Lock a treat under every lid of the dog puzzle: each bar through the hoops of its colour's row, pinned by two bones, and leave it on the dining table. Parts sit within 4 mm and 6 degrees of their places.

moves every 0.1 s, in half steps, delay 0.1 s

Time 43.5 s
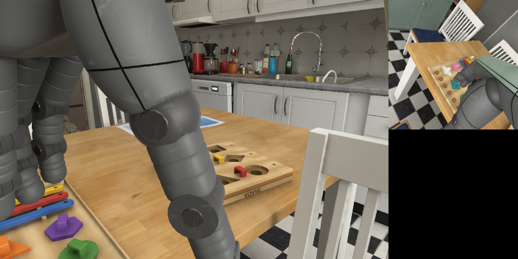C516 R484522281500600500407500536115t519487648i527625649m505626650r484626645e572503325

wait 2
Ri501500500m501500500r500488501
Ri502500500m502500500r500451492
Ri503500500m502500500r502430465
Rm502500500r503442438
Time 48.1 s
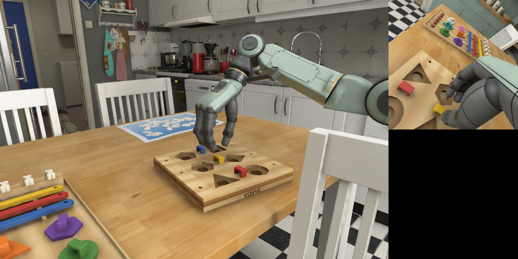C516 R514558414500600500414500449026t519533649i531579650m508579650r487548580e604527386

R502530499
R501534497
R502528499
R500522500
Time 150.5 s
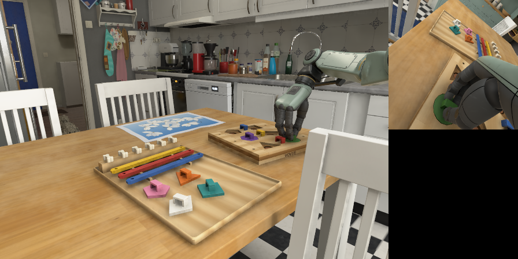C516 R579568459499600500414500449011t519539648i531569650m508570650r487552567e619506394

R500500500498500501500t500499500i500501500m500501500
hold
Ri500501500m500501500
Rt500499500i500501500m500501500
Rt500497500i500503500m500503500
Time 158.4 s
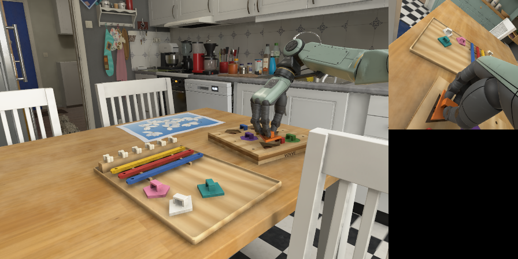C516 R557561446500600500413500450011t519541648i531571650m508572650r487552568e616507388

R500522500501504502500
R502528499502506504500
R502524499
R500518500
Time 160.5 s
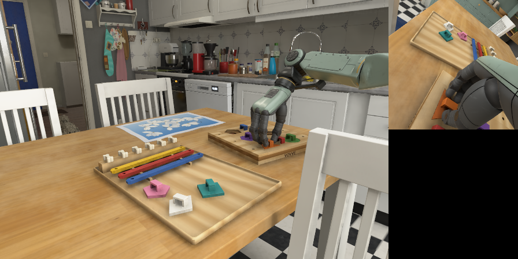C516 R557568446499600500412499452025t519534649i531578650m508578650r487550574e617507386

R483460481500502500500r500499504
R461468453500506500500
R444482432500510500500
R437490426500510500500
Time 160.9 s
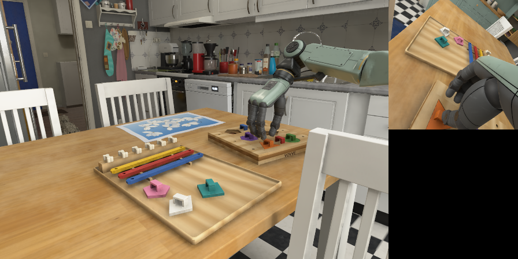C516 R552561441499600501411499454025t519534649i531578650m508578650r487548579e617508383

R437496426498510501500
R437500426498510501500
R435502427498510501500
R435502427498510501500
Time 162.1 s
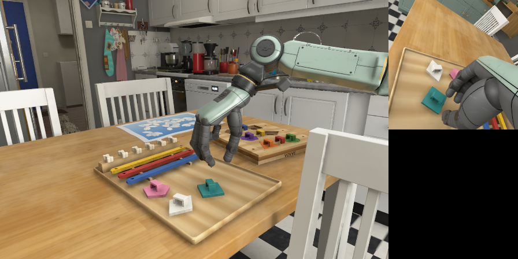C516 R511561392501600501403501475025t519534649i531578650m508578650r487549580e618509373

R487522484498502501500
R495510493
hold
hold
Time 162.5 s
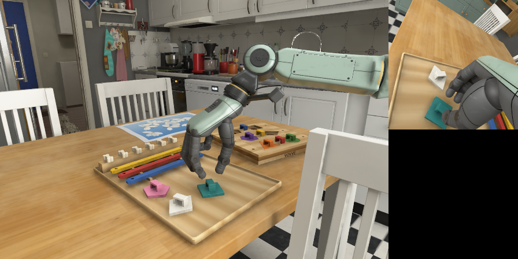C516 R506565387500600500403500477025t519534649i531578650m508578650r487549580e617509373

R499514503
R499526503
R499526503
R500522500
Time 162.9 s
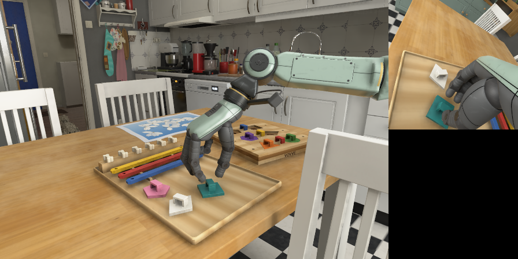C516 R506569388500600499403500477025t519534649i531578650m508578650r487549580e616509373

R500518500
R501516502
R501508502
R500502500
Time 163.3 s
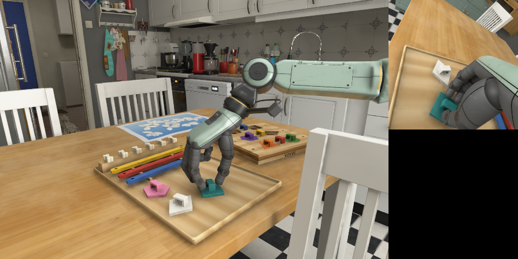C516 R506573388500600500403500477025t519534649i531578650m508578650r487549580e616509373

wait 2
Rt500503500i500497500m500497500
Rt500505500i500495500m500495500
Ri500495500
Rt500504500i500495500m500495500
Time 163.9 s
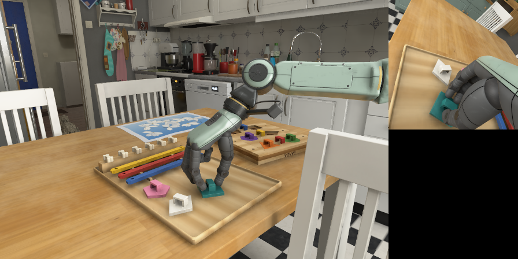C516 R506573388500600500403500477020t519537649i531575650m508575650r487549580e616509373

Rt500504500i500495500m500495500
Rt500499500i500495500m500495500
Rt500503499i499498499m500499499
Rt501509497i499498498m500498498r500500498
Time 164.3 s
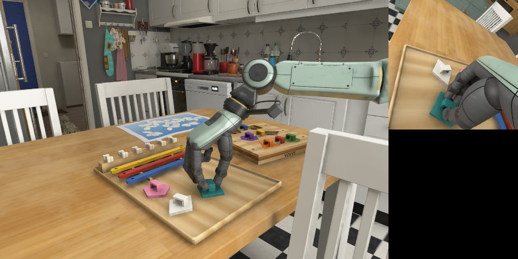C516 R506573388500600500403500477014t519537649i531570650m508570650r487549580e616509373

Rt502515496i499497498m500497498r500500496
Ri499495498m500496498
R500490500t501511497m500495498r500500496
R500470500i499494498r500500497
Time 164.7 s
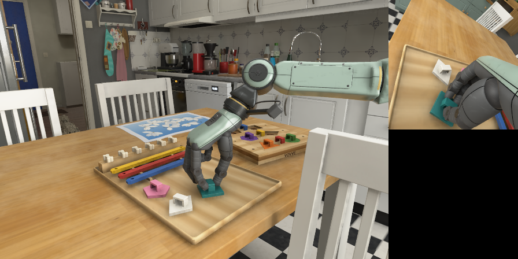C516 R506573388500600500403500477011t520541648i531571650m508571650r487549576e616509373

R504450509r500500497
R514436529500498500500r500501497
R524440553500496500500
R532456573500494500500r500501497
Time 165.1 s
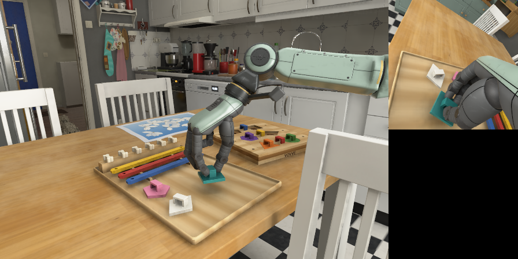C516 R508561392500600500403499476011t520541648i531571650m508571650r487549572e617509374

R539476588501494497500
R541490593501492497500r500501497
R543496593500492500500
R543498595500494500500
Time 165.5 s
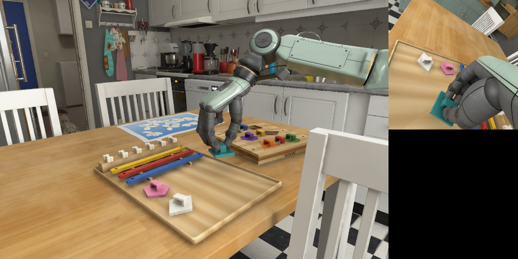C516 R516556409500600500404500472011t520541648i531571650m508571650r487550569e616508376

R543500595501494497500
R541500593501492497500
R542500595501492497500
R544500596501494497500
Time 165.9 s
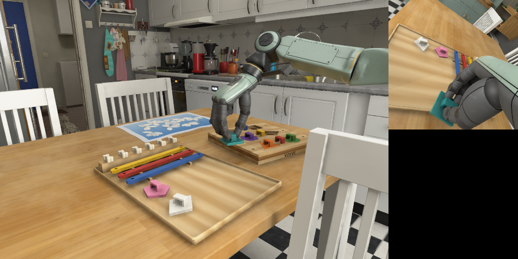C516 R525556429499600500406499467011t520541648i531571650m508571650r487551568e612507383

R543500595500494500500
R543500593502492499500
R543500593502492499500
R541498593501494497500
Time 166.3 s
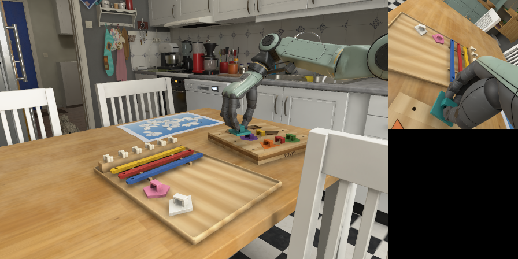C516 R535556451499600500408499461011t520541648i531571650m508571650r487551568e608505395

R541498593501494497500
R543498593502492499500
R542500591502492499500
R542500591502494499500
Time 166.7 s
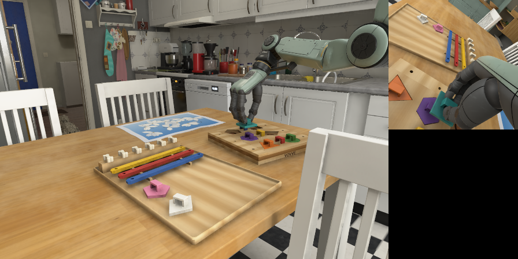C516 R545556472499600500410499456011t520541648i531571650m508571650r487551568e605499411

R539504588499494498500
R535508579499494498500
R529512566502494499500
R520520544
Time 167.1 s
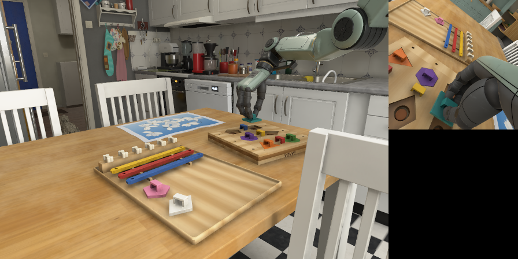C516 R553557491500600499412499452011t520541648i531571650m508571650r487551568e604488430

R513520525
hold
hold
R499500498
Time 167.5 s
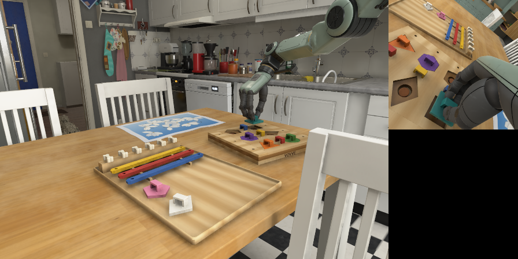C516 R556560498500600500413500450011t520541648i531571650m508571650r487551568e604481438

hold
R500506500
R502520499501500502500
R502528499
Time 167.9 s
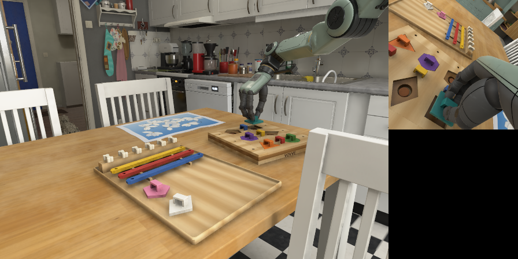C516 R556561498500600500413500451011t520541648i531571650m508571650r487551568e604481438

R502524499501500502500
R501518502
R501514502
R500510500
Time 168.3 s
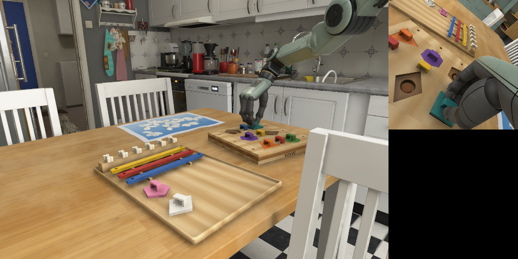C516 R557567498499600500413499450011t520541648i531571650m508571650r487551568e604478441

hold
R500502500t500511497i499495499m499494497r500501499
R500500500
hold
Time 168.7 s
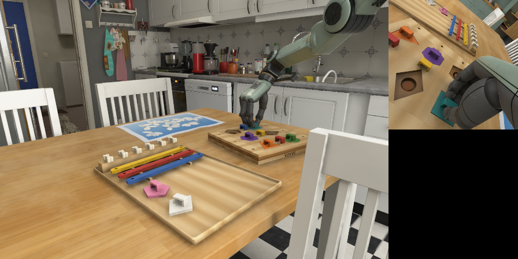C516 R557568498499600500413499450011t519541648i531571650m508571649r487551567e604478441

Rt500507498i500497499m500497499
Rt500501500i500499500m500499500
Rt500499500i500501500m500501500
hold
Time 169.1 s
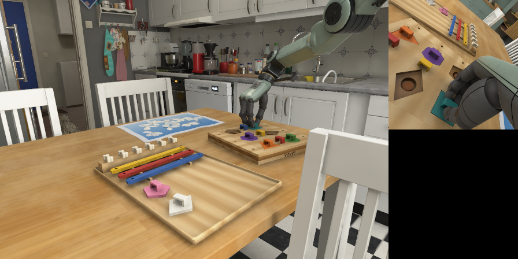C516 R557568498499600500413499450012t519540648i531572650m508572650r487552567e604478441

Ri500501500m500501500
Rt500499500i500502500m500501500
Rt500496500i500504500m500504500
Ri500504500
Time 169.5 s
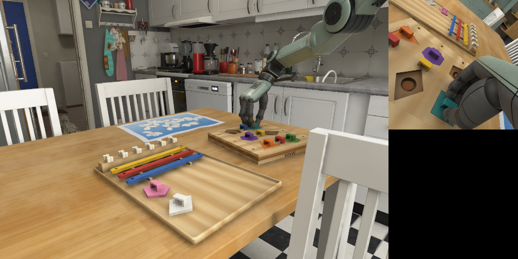C516 R557568498499600500413499450015t519539648i531573650m508573650r487552567e604478441

Ri500503500m500504500r500498504
Ri500502500r500497507
R497492499r500498506
R495470493m501502500
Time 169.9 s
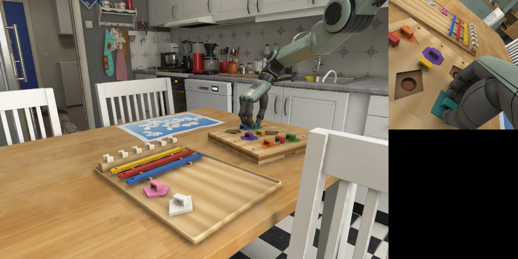C516 R557568498499600500413499450023t519535648i531577650m508577649r487550571e604478441

R488458481500498500500r500500503
R468466455r500500504
R448480433498496501500r500500504
R439492419498494501500t500499500r500500503
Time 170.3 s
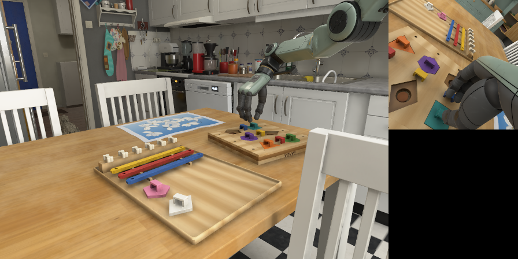C516 R553561493498600501414499450024t519535648i531578650m508578649r487549576e604486433

R437496416500494500500
R435500412499496498500r500500501
R435500412497496499500
R435500412498494501500r500500501
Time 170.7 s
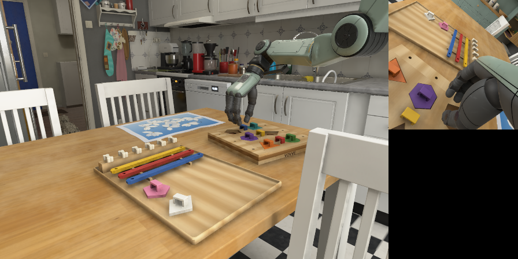C516 R539559475499600501416500446025t519534648i531578650m509579649r487549579e600494418

R434502413501494502500
R434502415500496500500
R435500412498496501500
R435500412498494501500
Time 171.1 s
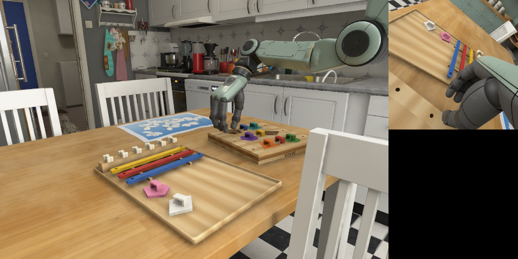C516 R523560453500600501418500443025t519534648i531578650m509579649r487549580e597499405

R435500412498494501500
R434500415499496503500
R434500415499496503500
R436500414498494501500
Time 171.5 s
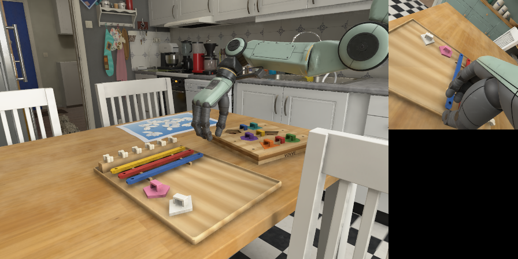C516 R508560433500600500420500440025t519534648i531578650m509579649r487549580e593500397

R435500412498494501500
R434500413500496500500
R434500415501496502500
R434500415499494503500
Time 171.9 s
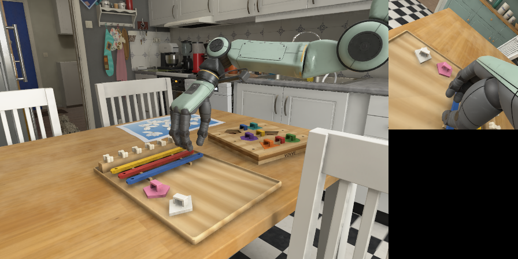C516 R495560416501600500423501437025t519534648i531578650m509579649r487549580e588500393

R434502415498494501500
R438508418498496501500
R443514426499496503500
R458522446
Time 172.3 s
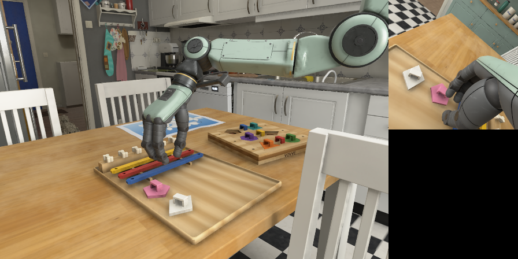C516 R480561394501600500425501433025t519534648i531578650m509579649r487549580e577496387

R474526469501498502500
R490518487
hold
R501500502498500501500
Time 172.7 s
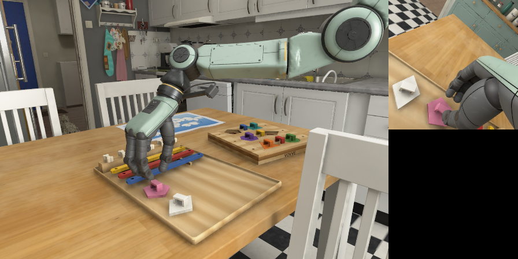C516 R475565388500600501426501432025t519534648i531578650m509579649r487549580e574495386

hold
hold
R500502500
hold
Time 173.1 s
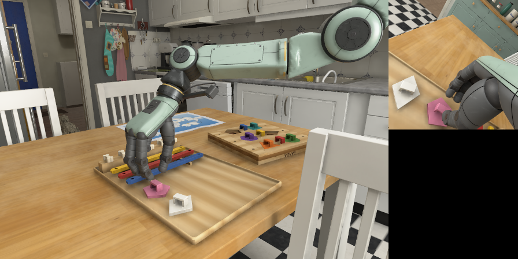C516 R475565388500600500426500432025t519534648i531578650m509579649r487549580e574495387

R500506500
R500516500
R500524500
R500524500
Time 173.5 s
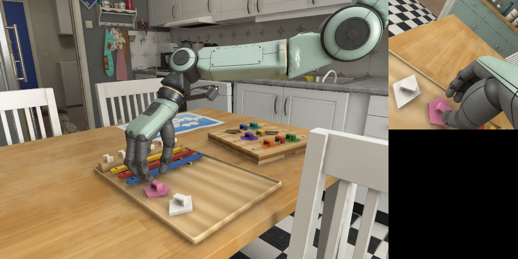C516 R475568388500600500426500432025t519534648i531578650m509579649r487549580e574494387

R500520500
R500518500
R500514500
hold
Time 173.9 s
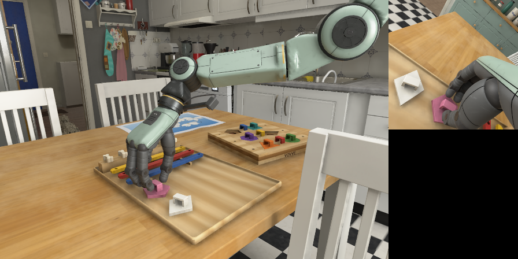C516 R475573388500600500426500432025t519534648i531578650m509579649r487549580e573494387

hold
hold
R500500500500498500500t501501500i500498500m500499500
Rt501504500i500494500m500496500
hold
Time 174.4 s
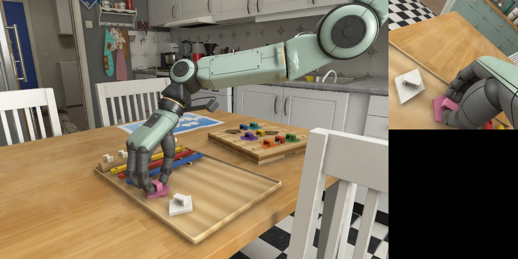C516 R475573388500600500427500432024t519535648i531577650m509578649r487549580e572493387

Rt500504500i500494499m500496500
Rt500504500i500494499m500496500
Ri500495500m500496500
Rt500499500i500501500m500496500
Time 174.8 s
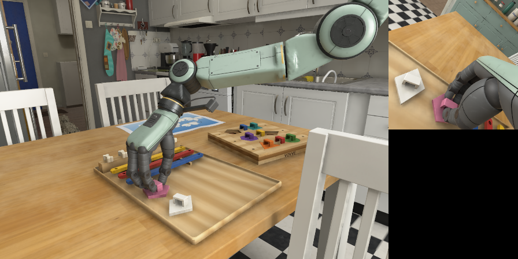C516 R475573388500600500427500432014t519538649i531570650m509573650r487549580e572493387

Rt500503499i499499499m500499499
Rt501509498i499497499m499498499r500500498
Rt501514496i499494498m499497498r500500496
R500498500m499496498
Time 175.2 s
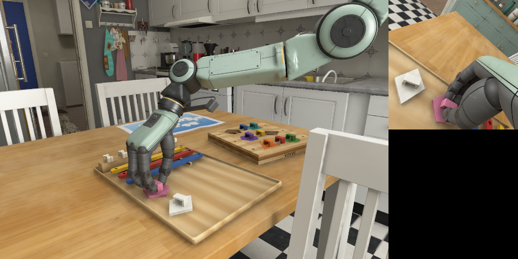C516 R475573388500600500427500432013t520539649i531570650m508572649r487549579e572493387

R500480500i499493498m500494498r500500497
R501460502500502500500r500500497
R507444512500512500500r500500497
R515436522500524500500r500500497
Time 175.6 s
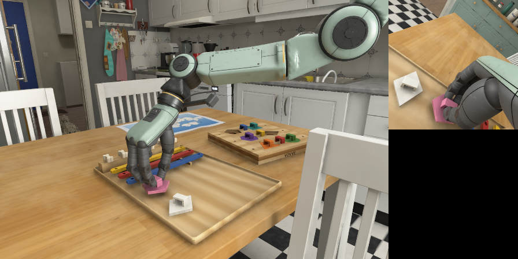C516 R475567389500600500426500433011t519540648i531570650m508572650r487549574e576496387

R523444536500536500500r500501497
R531464548500548500500
R534484557499556498500r500501497
R535494559499560498500
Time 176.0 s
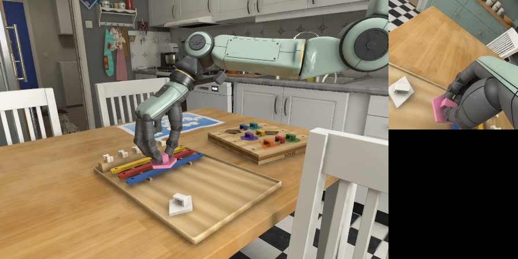C516 R479557396499600500411500454011t519540648i531570650m508572650r487550571e585500385

R535498559500560500500r500501498
R537500558502558499500
R538500560502558499500
R535502559502560499500
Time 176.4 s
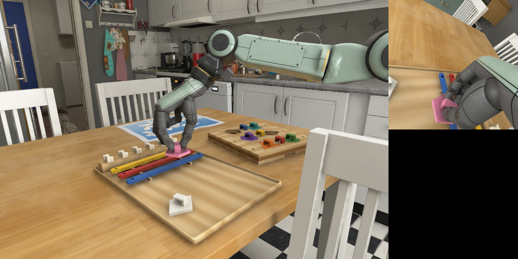C516 R489556410500600499400500503011t519540648i531570650m508572650r487551568e599505381

R535502559502560499500
R536500561502558499500
R536500561502558499500
R537502558502560499500
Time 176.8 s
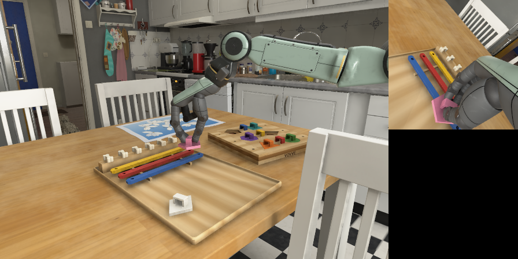C516 R496556422500600499409500542011t519540648i531570650m508572650r487551568e603506380

R537500558502560499500
R535500559502558499500
R535500559502558499500
R535500559502560499500
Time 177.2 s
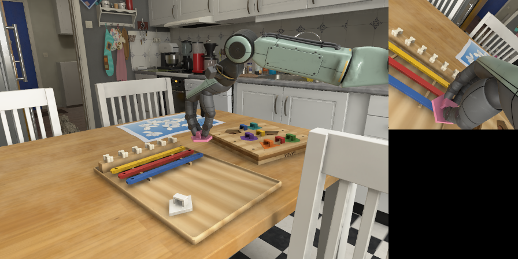C516 R505556437499600499441500581011t519540648i531570650m508572650r487551568e604507380

R535500559501560497500
R535502559501558497500
R535500559501558497500
R535500559501560497500
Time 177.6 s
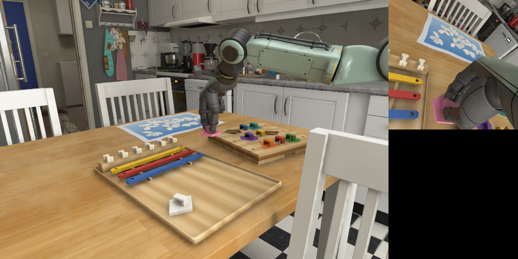C516 R513556450499600499483500598011t519540648i531570650m508572650r487551568e599505383

R535500559502560499500
R535500559501558497500
R535500559499558498500
R535500559499558498500
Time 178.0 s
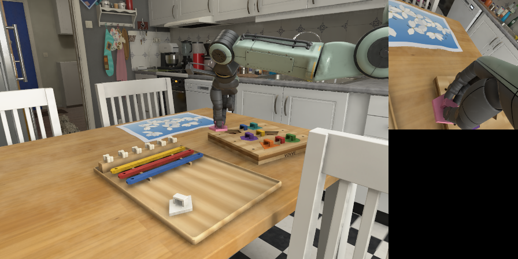C516 R520556461499600500522500597011t519540648i531570650m508572650r487551568e593502388

R537500558501558497500
R537500558501558497500
R534504557499558498500
R534508555500554500500
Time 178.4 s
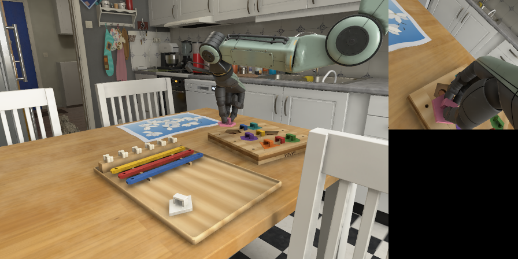C516 R528556474500600500563500578011t519540648i531570650m508572650r487551568e583496399

R528514547502544499500
R519522531499530498500
R511520515500516500500
R503508503500506500500
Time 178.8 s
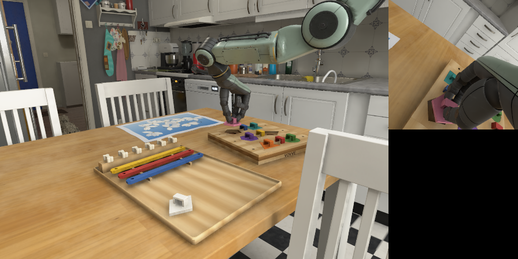C516 R534560485500600500586500551011t519540648i531570650m508572650r487551568e575487411

hold
hold
R501500502
R501508502502504499500
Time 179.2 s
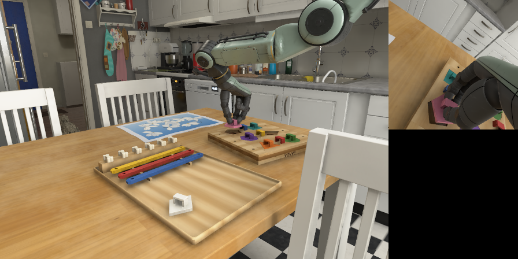C516 R535561485500600500587500550011t519540648i531570650m508572650r487551568e575487412

R498520501503510497500
R497526497503510497500
R497524499503506497500
R499520498
